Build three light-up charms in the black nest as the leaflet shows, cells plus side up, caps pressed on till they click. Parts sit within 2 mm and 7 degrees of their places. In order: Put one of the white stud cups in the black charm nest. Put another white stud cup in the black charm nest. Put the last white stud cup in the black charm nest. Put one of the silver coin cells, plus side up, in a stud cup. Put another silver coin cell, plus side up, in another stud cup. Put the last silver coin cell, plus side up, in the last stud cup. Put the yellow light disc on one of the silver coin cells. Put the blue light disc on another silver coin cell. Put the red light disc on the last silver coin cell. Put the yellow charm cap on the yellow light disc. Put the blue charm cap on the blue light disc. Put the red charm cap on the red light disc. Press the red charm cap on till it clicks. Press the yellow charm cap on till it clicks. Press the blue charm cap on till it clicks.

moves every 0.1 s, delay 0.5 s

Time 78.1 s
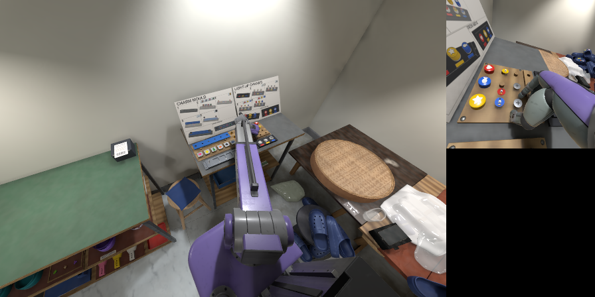C550 R554697453498595532600500507014t515524622i515570623m506536587r491531578l481533570e527645406 E469550

Rt500502499i500499500
Rt500504498i500497499m500499497r500500497l501499499
Rm500499496r500499496l501499497
Rt501503499m500498496r500499496l501499496
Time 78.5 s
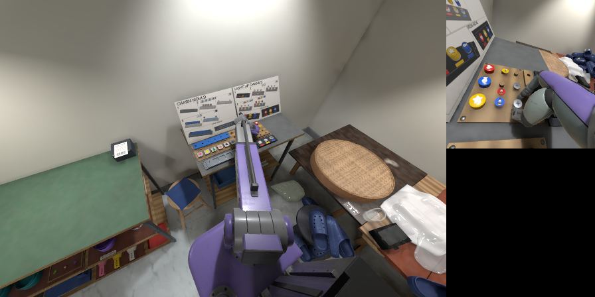C550 R554697452498595532600500507005t515530622i516564623m506536587r491531578l481533570e527645406 E469550

Rm500499496r500499496l501500497
Rr500499496
Rt500503499m500499497l501500499
hold
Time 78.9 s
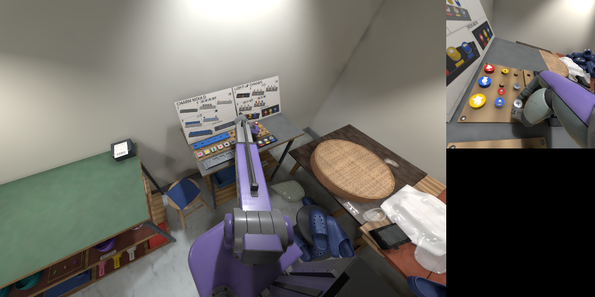C550 R554697452498595532600500507003t515532622i516563622m506536586r491531577l482532569e527645406 E469550

R500497499
R500495499
R501491499
R501486498
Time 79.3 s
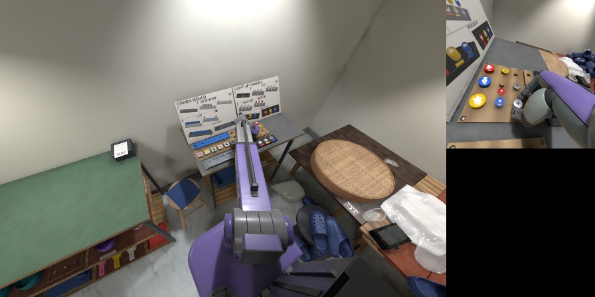C550 R554697452498595532600500507003t515531622i516563622m506535581r491530573l482531565e527645406 E469550

R504485493
R508487484
R514492472
R520495461
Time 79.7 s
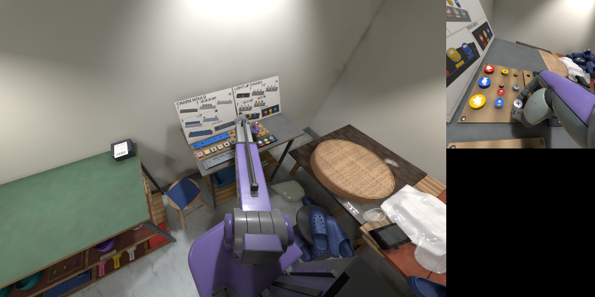C550 R554696452498595532600500506002t515531622i516563622m506534580r492530572l482531565e527645406 E469550

R522499456
R522500457
R518501466
R512502476
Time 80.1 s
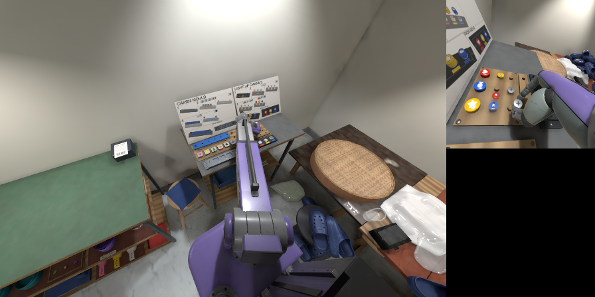C550 R556691449498595532600500507002t515531622i516563622m506534580r492530572l482531565e528641404 E469550

R507502486
R503502493
hold
R500500500
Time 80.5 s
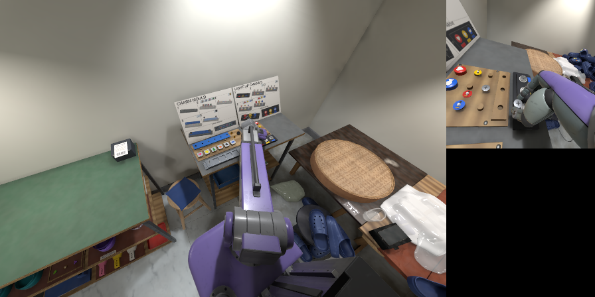C550 R564690433498595533600500507002t515531622i516563622m506534580r492530572l482531565e535640389 E469550

hold
hold
hold
R500501500
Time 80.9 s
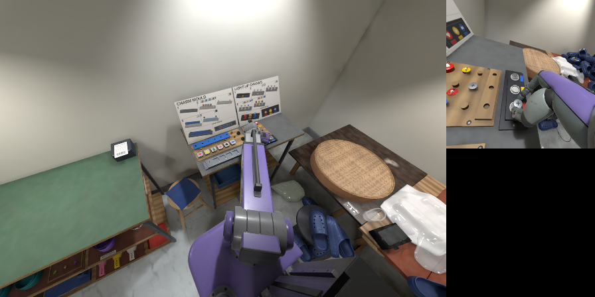C550 R567691428498595532600500507002t515531622i516563622m506534580r492530572l482531565e537640382 E469550

R500503500
R500504500
R500503500
R500502500
R500501499t500503499i500498500
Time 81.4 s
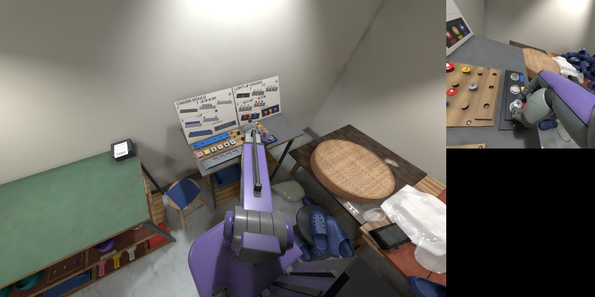C550 R567691429498595532600500506002t515531622i516563622m506534580r492530572l482531565e537640383 E469550

R500501499t500501500i500499500r500500499
Rt500499500i500501500r500500501l499500500
Rr499500500l499500500
Rt500499500i500501500r500500499l501500500
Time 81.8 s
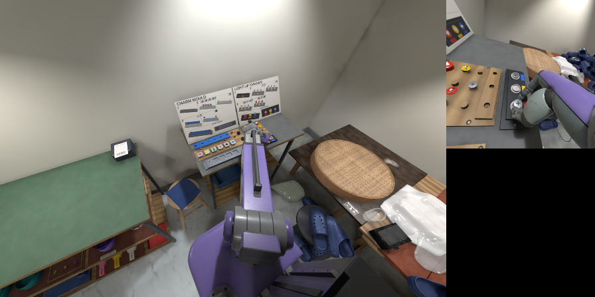C550 R567693429498595532600500507002t515531622i516563622m506534580r492530572l482531565e537641383 E469550

Rt500499500i500501500r500500499l501500500
Rt500498500i500502500
hold
Rt500496500i499504501m500501503r500501502l500501502
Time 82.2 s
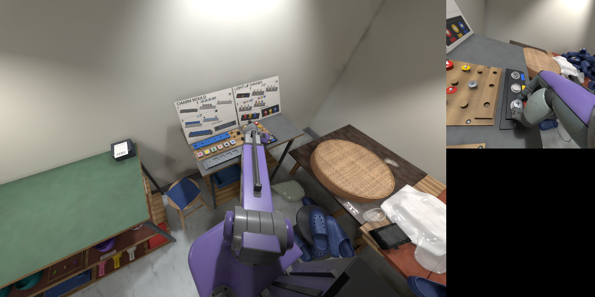C550 R567693429498595532600500507003t515531622i516564622m506534580r492530573l482531565e537642383 E469550

Rt500496500i499505501r500501503l500500504
Rm500501503
Rm500501503r500501503l500501504
Rm500501503r500501502
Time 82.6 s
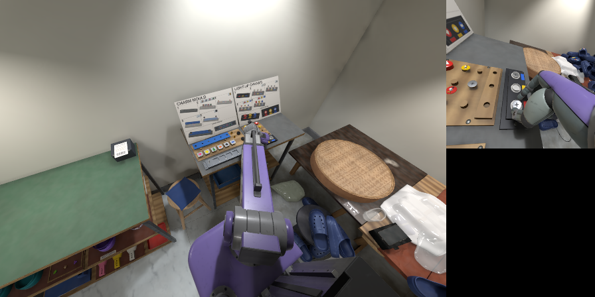C550 R567693429498595532600500507005t515529622i516565622m506534580r492530572l482531565e537642383 E469550

Rm500501503
Rm500501502r500500501l501501502
hold
R500498500
R500497500
